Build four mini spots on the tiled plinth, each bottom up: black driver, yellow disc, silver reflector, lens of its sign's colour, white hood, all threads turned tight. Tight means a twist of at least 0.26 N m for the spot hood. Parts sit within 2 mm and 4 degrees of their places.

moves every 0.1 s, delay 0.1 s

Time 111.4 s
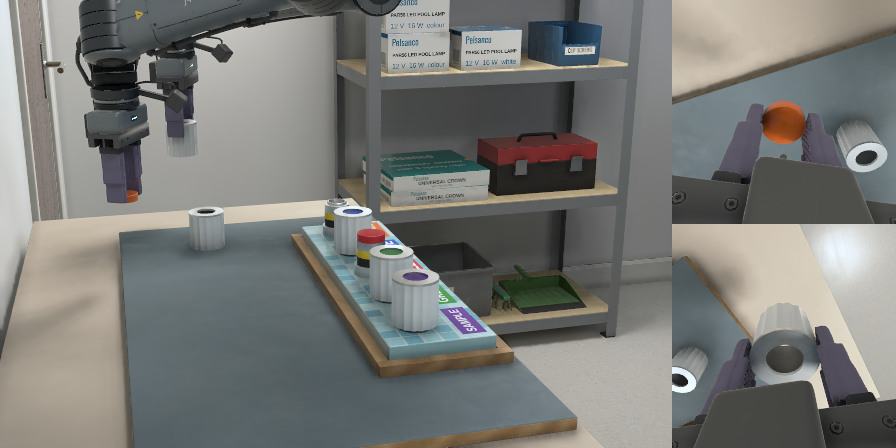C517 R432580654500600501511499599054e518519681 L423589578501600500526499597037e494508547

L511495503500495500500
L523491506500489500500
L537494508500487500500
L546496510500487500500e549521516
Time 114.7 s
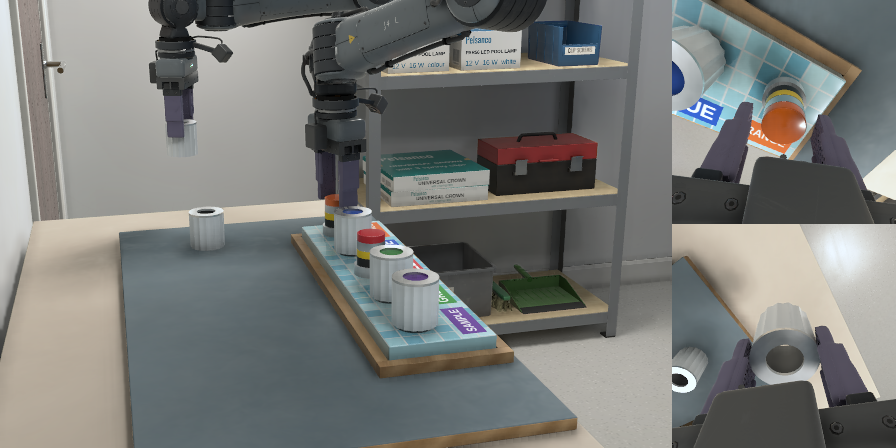C517 R432580654500600501511499599054e518519681 L501596596501600500449500586054e547513527

hold
L498489501500493500516
L494479501500486500500
L482479504500483500500
L466485506500483500500
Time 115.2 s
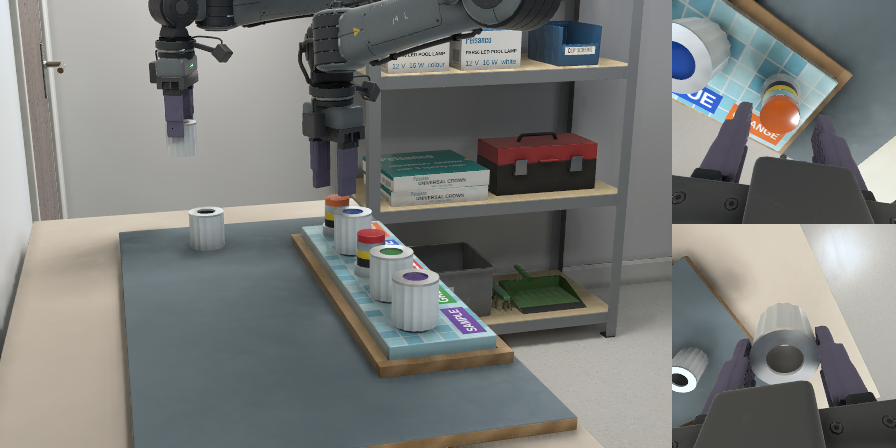C517 R432580654500600501511499599054e518519681 L499590596501600501437500578062e552513530

L457494508500483500500
L456501507499483500500
L455505507499484500500
L454507507500484500500
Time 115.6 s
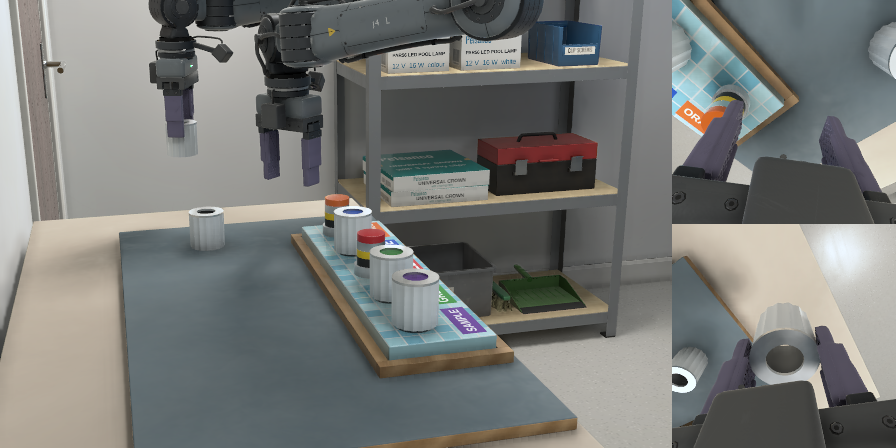C517 R432580654500600501511499599054e518519681 L478589600501600500418501557070e547518549

L455508508500483501500
L456509508499483501500
L456511507500483500500
L459512507500483500500
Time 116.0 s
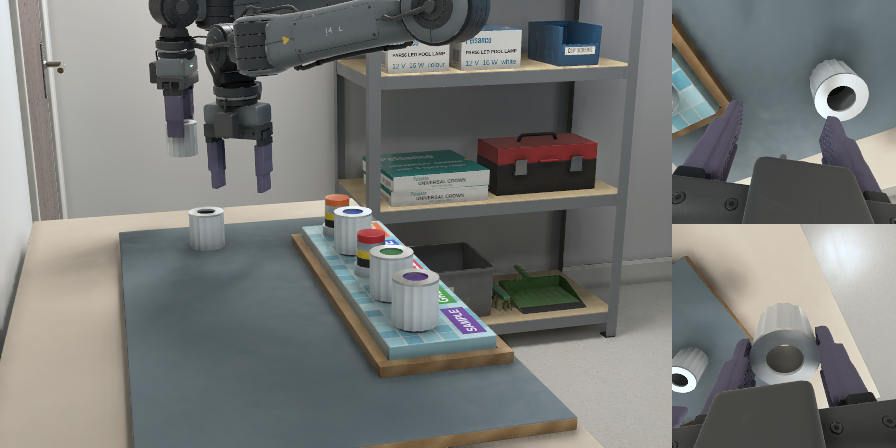C517 R432580654500600501511499599054e518519681 L461592603501600500407501537070e536520555

L469514505500484501500
L481514503500485501500
L492511501500490500500
L498506501
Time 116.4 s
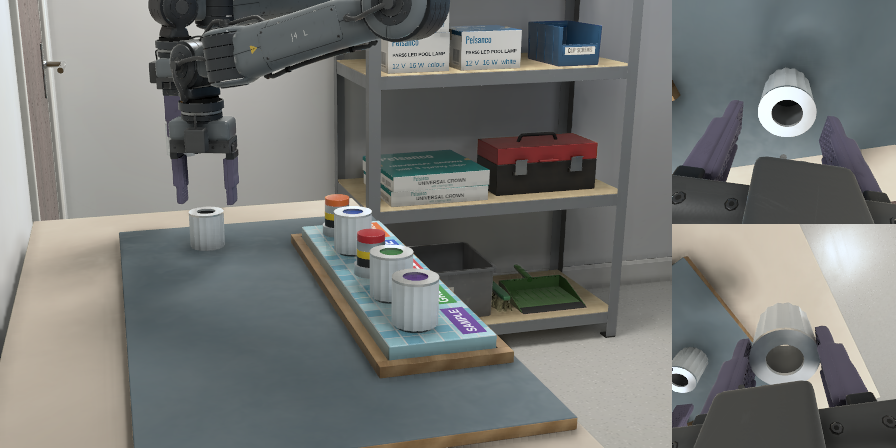C517 R432580654500600501511499599054e518519681 L449599605501600501401501513070e523519561

hold
hold
hold
L500500500
L500501500
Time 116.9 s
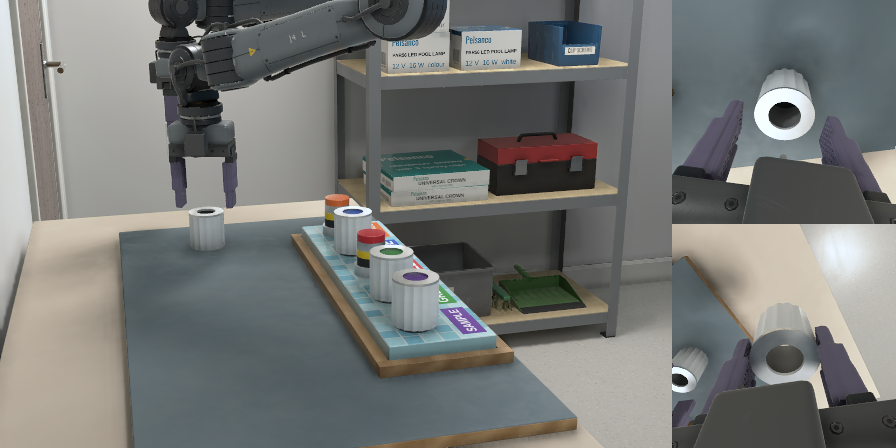C517 R432580654500600501511499599054e518519681 L449599605501600501401501513070e523519561

L500508500
L500515500e491499497
L500516500e491499497
L499513499500500500476
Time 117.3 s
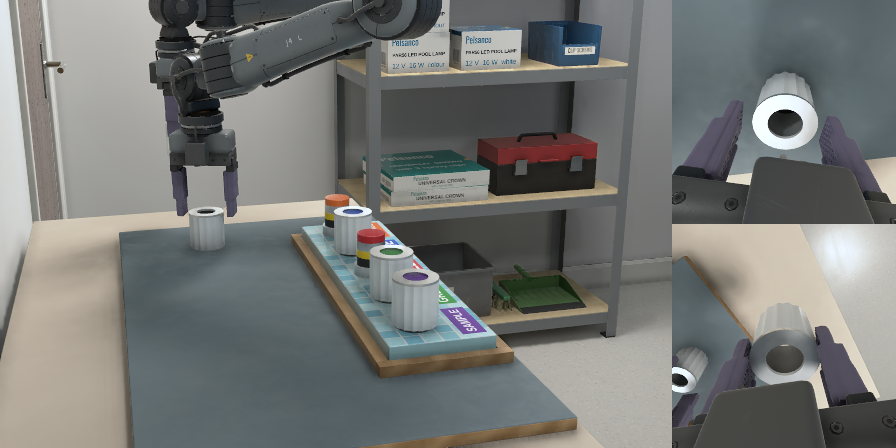C517 R432580654500600501511499599054e518519681 L449604605501600500401501513070e521518561

L500507500
L500503500
hold
L500500500
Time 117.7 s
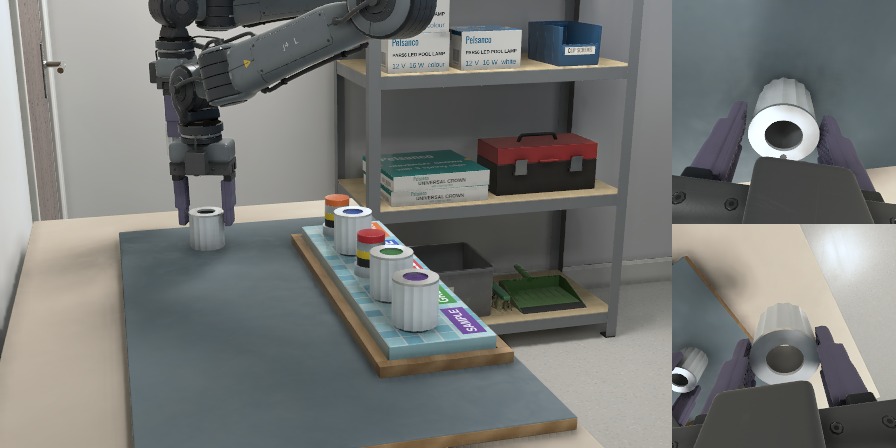C517 R432580654500600501511499599054e518519681 L449607605501600501401501513056e519518561

hold
hold
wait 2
L502490498500493500500
R501499499500499500500 L506480495500485500500
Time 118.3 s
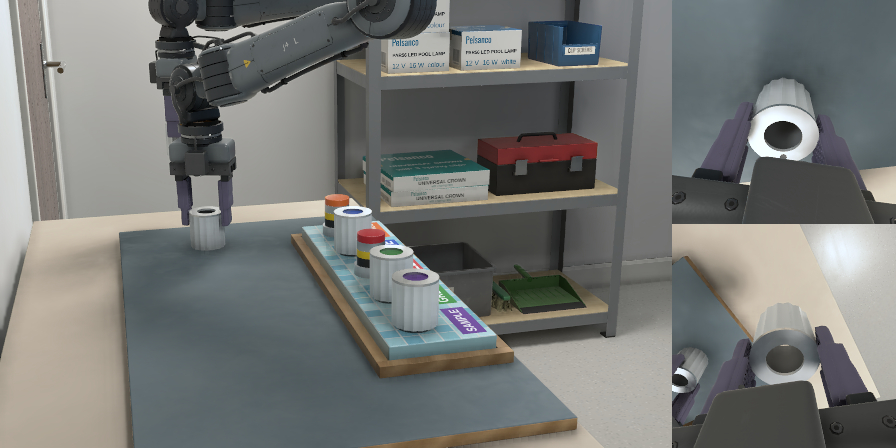C517 R432580654500600501511499599054e518519681 L449606605501600501401501512053e519518561

R509496493500493500500 L514476488499482500500
R518493485500487500500 L521474482499482500500
R528493477500484500500 L526476477500482500500
R535495471500483500500 L528479476500482500500
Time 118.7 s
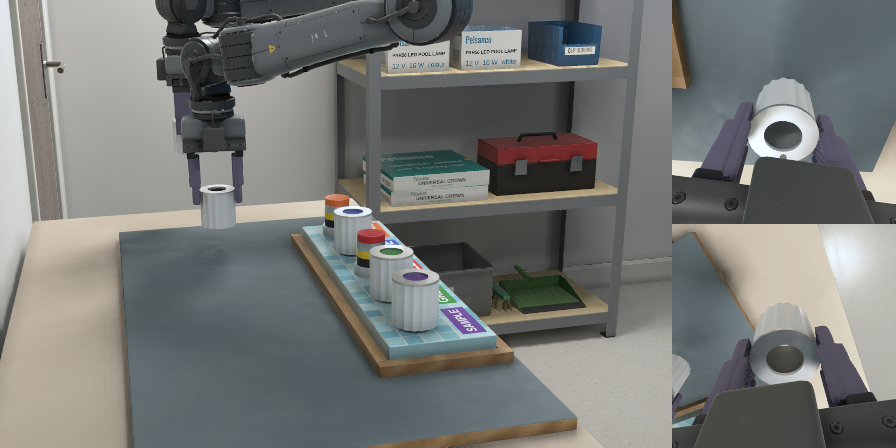C517 R437577649500600501498499600054e520519682 L455595599501600501401501485053e531520559

R539498468500483499500 L529482475499482499500
R539500467500484499500 L529484474499483499500
R539501467500484500500 L529486474499483500500
R538501467500484500500 L530487474500482500500
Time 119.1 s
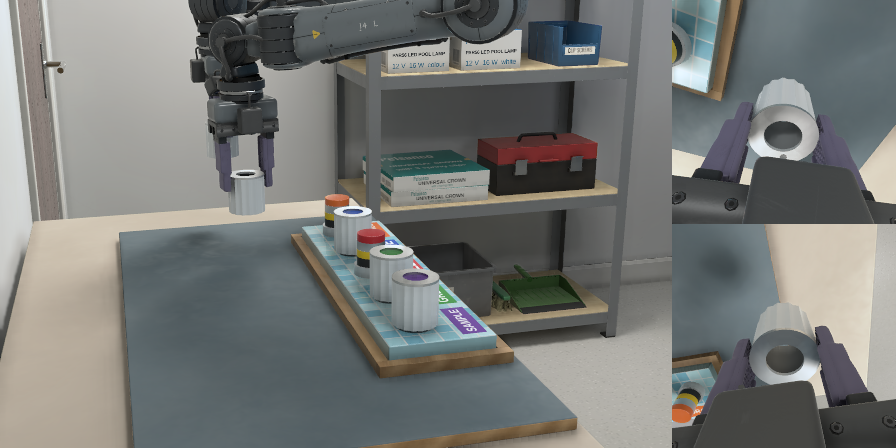C517 R454577635500600501473499596054e525517689 L468587588501600501409501459053e548519554

R538501467499484499500 L530488474500482500500
R538502467499483499500 L531490473499483500500
R539503467500483499500 L531491473499483500500
R538503467500484500500 L530492473500482500500
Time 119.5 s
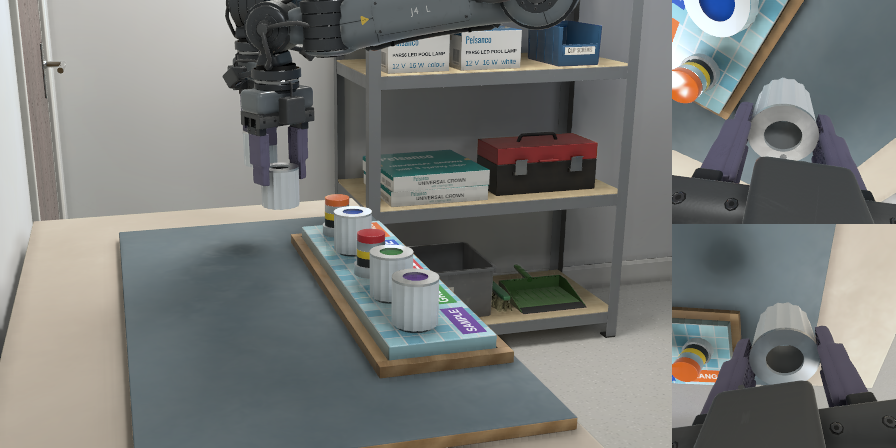C517 R471577621500600501449499586054e521517695 L482582576501600500423501436053e565514550

R538504467499484500500 L531493473500482499500
R538505468499484499500 L532494473500483499500
R538506468500483499500 L531495473499483500500
R537506468500483500500 L530497473499482500500
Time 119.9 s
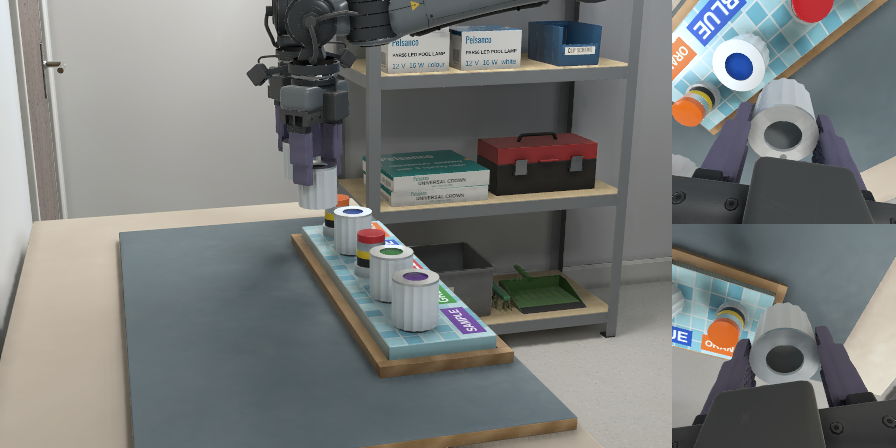C517 R488579607500600501430499571054e513518693 L495579564501600501443502418053e581506554

R530507474500484500500 L530499473499482500500
R521507483500481499500 L530503475500482500500
R511505491500467499500 L524507479500482500500e504487546
R503501497500453499500 L516510486499484500500e498493528
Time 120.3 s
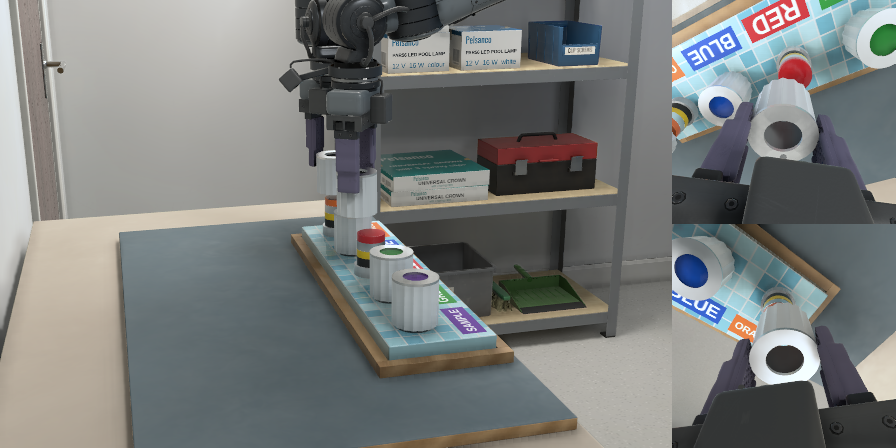C517 R500583597500600501408499538054e507520684 L510580552501600501472501404053e591496578

R499500499500447499500 L508508491499491500500e498498513
R500500501500446499500 L503505499e498500505
R500500500500446499500 Le500501498
R499500499500446500500 L499500500500500500500
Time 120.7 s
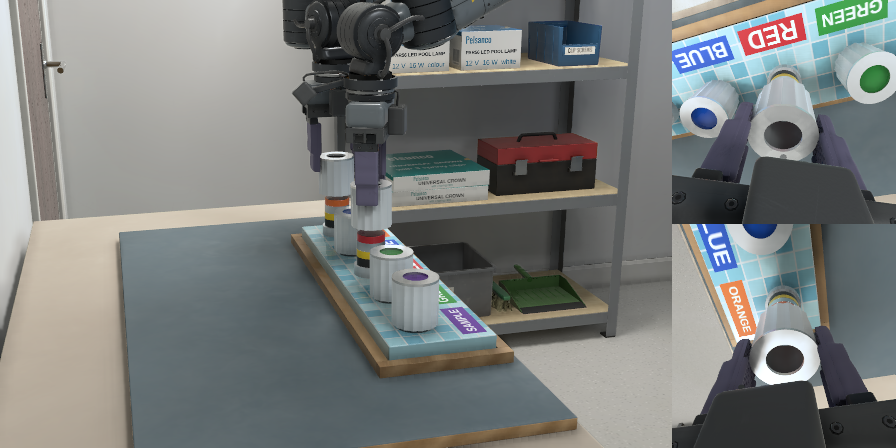C517 R500583596500600501405500468054e508520681 L512582549501600500480500402053e590496581

R499500500500446500500
R500499501500445500500
R500500500501445499500e500499493
R500500500501446499500e502500498
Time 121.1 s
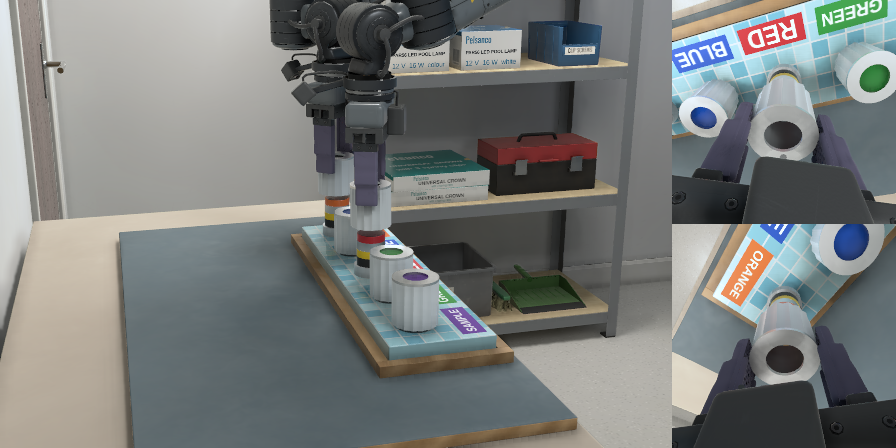C517 R500583596500600501470501405054e506520675 L512582550501600500480500402053e590496581

R501500500500446500500e500500501
R500500500499449500500e498501502
R500501500500468500500
R501502499
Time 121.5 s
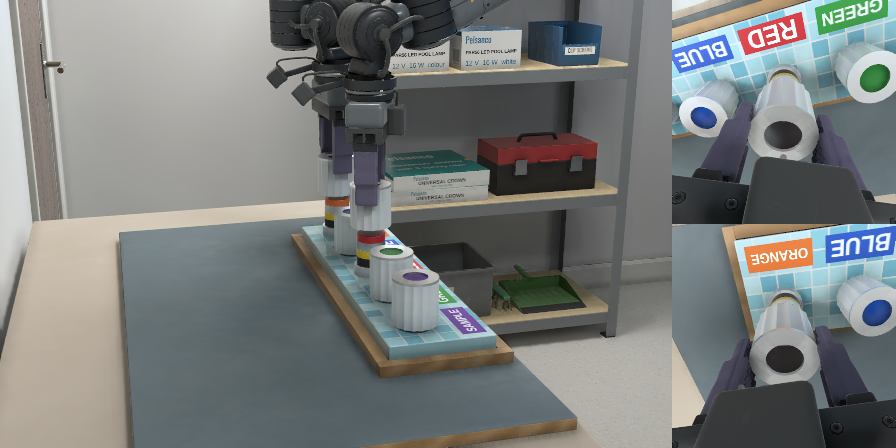C517 R500583596500600501535501406054e506520676 L512582550501600500480500402053e590496581

R501502499
hold
hold
hold
hold
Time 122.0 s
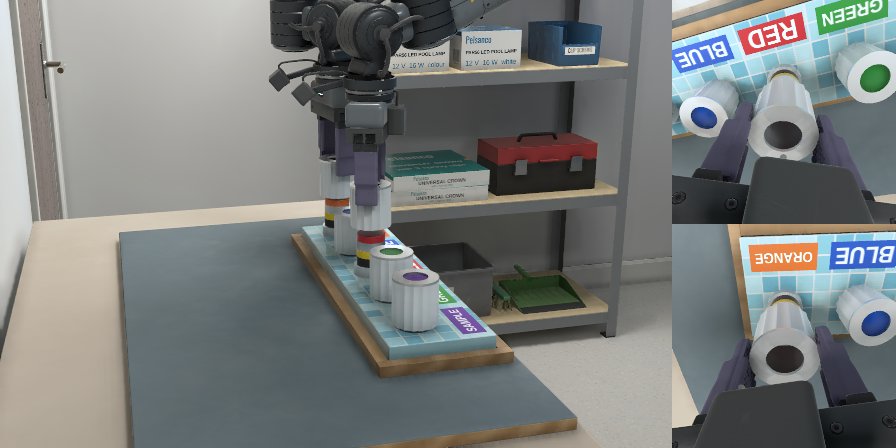C517 R501583596500600501538501408054e505520675 L512582550501600500480501402053e590496581

hold
R500503499 L500506500
R500507498500499500500 L500512500
R499511499 L499515500
R500514500 L500515501
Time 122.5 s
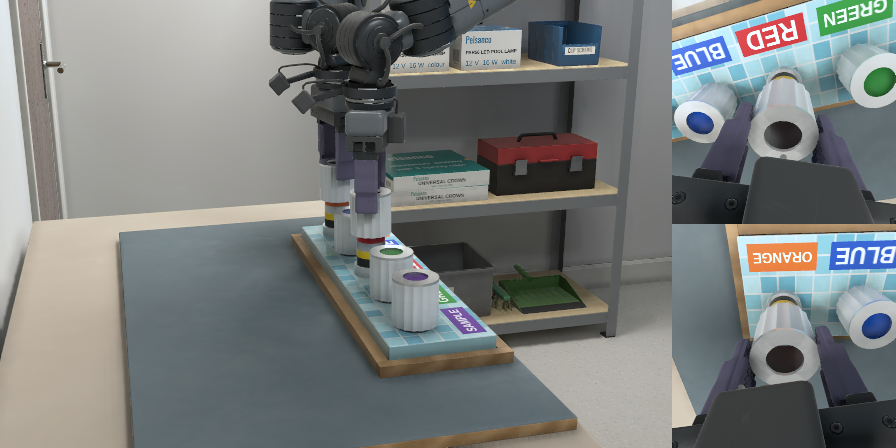C517 R501585596500600501539501408054e502520675 L512585550501600500480501402053e590497581

R500515500 L500515501
R501516500 L500515500
R500514501 L500514499
R500512501 L501512500
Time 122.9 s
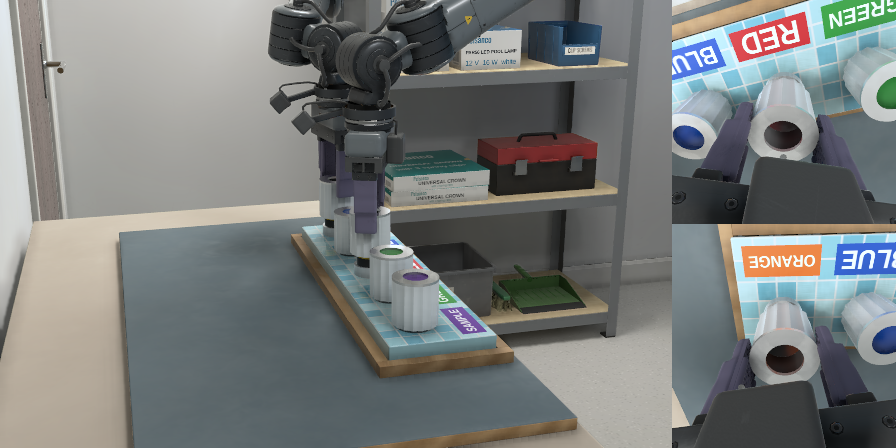C517 R501592596499600501539501408054e493519675 L511592550501600500480501402053e588499580

R500508500 L500508501
R500504499 L500504500
R500502500 L500503500
R501503500 L500503500
